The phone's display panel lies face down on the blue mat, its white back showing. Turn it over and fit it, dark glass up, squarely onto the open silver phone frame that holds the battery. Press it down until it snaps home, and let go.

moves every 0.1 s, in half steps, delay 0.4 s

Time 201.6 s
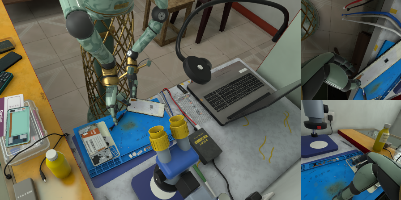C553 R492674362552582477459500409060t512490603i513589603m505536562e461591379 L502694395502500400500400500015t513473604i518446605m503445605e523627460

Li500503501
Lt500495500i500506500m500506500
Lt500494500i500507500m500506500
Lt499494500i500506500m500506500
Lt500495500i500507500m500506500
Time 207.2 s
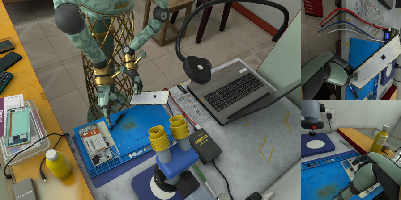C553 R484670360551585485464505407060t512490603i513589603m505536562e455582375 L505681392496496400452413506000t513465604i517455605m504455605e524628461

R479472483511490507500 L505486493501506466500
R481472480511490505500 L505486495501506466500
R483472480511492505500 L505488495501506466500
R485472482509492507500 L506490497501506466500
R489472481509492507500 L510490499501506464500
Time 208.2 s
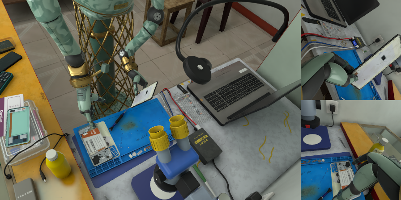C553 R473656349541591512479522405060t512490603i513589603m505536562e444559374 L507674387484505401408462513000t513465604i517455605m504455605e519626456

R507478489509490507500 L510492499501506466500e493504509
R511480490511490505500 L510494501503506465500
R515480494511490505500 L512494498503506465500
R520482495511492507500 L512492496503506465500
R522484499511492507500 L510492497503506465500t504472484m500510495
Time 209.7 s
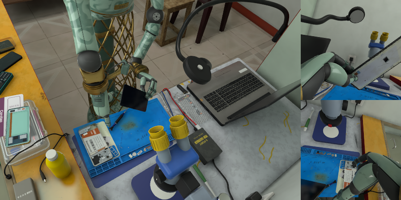C553 R487642347516586548498549413060t512490603i513589603m505536562e464554382 L514670382486532406421553531000t512465604i517456605m505455605e518626455

R526504525 L499492494502502484500
R508500513502498500500 Lm501510494
Lm503506497
hold
L501498504m500510495
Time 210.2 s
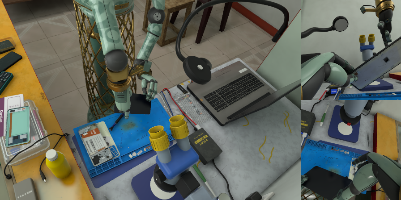C553 R499644355507582556502556418060t512490603i513589603m505536562e472557386 L515668378491539408440572536000t512465604i517456605m502455605e519624453

hold
R501500504
hold
R501498506 Lm503509495
hold
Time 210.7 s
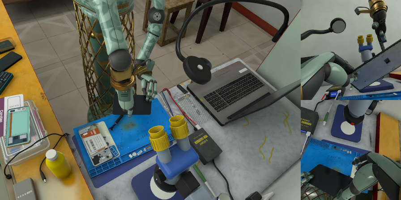C553 R499644356508582557502557418060t512490603i513589603m505536562e472557386 L515668377492540409441572537000t512464603i517455605m502454605e519624453

hold
Lm501511494
hold
hold
Li498521488m499512493
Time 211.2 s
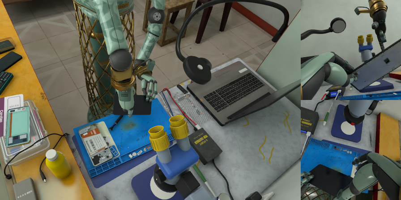C553 R499644356508582557502557418060t512490603i513589603m505536562e472557386 L515668377492540409441572537000t512464603i517456605m504454605e519624453

hold
hold
Li497520489m503509496
hold
hold
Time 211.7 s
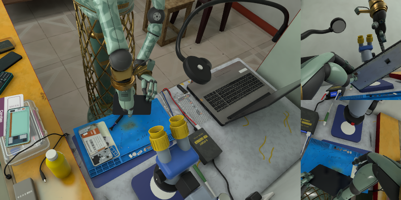C553 R499644356508582557502557418060t512490603i513589603m505536562e472557386 L515668377492540409441572537000t512465604i518456605m501455604e519624453

Lt506473485i497520489m501512494
hold
hold
Lm503510495
hold
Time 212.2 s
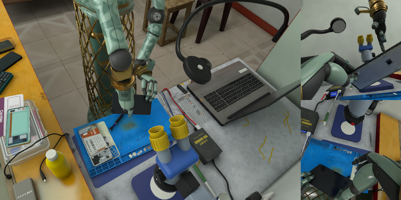C553 R499644356508582557502557418060t512490603i513589603m505536562e472557386 L515668377492540409441572537000t512464603i519456605m503453605e519624453

hold
Li498521488m500512493
hold
hold
Lm502509495
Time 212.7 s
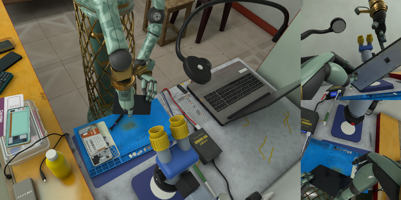C553 R499644356508582557502557418060t512490603i513589603m505536562e472557386 L515668377492540409441572537000t513464604i518456605m505454605e519624453

hold
hold
hold
hold
hold
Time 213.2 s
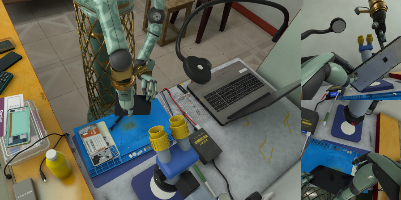C553 R499644356508582557502557418060t512490603i513589603m505536562e472557386 L515668377492540409441572537000t513465604i518455605m501455605e519624453

hold
hold
hold
hold
hold
hold
hold
hold
hold
Lt504473485i498522488m502510495
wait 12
Lm503511494
hold
hold
hold
hold
hold
hold
hold
Lt503473485i498522487m504511493
hold
hold
hold
hold
hold
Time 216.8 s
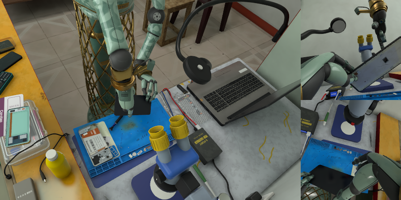C553 R499644356508582557502557418060t512490603i513589603m505536562e472557386 L515668377492540409441572537000t512465604i518456605m503455605e519624453

hold
Lt505473486i498521488m499513493
hold
hold
hold
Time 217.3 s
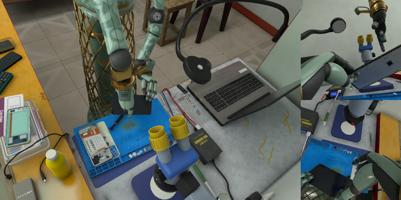C553 R499644356508582557502557418060t512490603i513589603m505536562e472557386 L515668377492540409441572537000t511465604i518456605m505454605e519624453

R504524514503506496500 Lt508471485i498518490m496513492
R509550525509512493500
R512568533511514490500
R515576534511516488500 Lt509471484i498517490m497515491
R508562531509514491500
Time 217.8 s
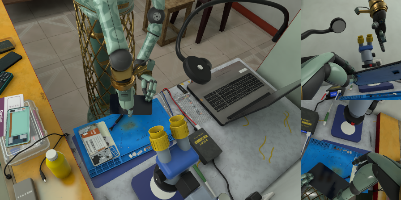C553 R499644356508582557502557418060t512490603i513589603m505536562e472559385 L515668377492540409441572537000t510466604i518459604m508454605e519624453

R501542526505508493500
R495528523 Lt510471484m499514492
R491520519
R494510513500500500500
hold
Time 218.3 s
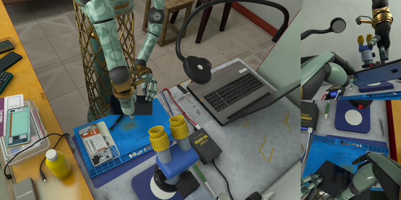C553 R503662364523574563497565424060t512490603i513589603m505536562e471571382 L515668377492540409441572537000t510466604i518459604m505454605e519624453

hold
Rt500508501i500492502 Lt511471483
Ri500489502
Rt500507501
Rt500505500i500494500
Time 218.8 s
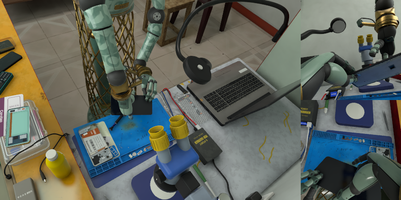C553 R501665367524574563497566425060t512490603i513589603m505536562e471572382 L515668377492540409441572537000t511466604i518458604m504454605e519624453

Rt500505500i500500501
Ri500501500
Rt500505500
Rt500505500i500501500
hold
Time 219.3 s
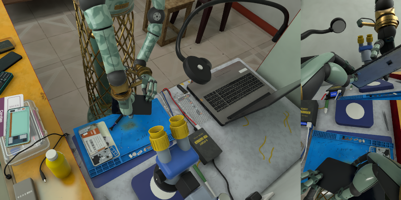C553 R501665366524574563497566424045t513499605i513578605m505536562e471572382 L515668377492540409441572537000t512465604i518457605m504454605e519624453

Rt500501500i500496500
Rt500506500i500489501m500500498
Rt501512500i501485501m500500497
Rt501515500i501486501
Rt501516500i501486501m500500497
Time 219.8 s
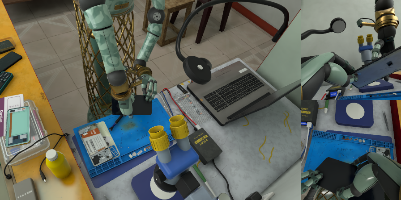C553 R501665367524574563497566425043t513504604i512582605m505536562e471572382 L515668377492540409441572537000t512465604i518457605m504454605e519624453

Rm500500497
hold
Rm500500497
Rt500512500i500490501m500500498
Rt500504500i500497500m500500501
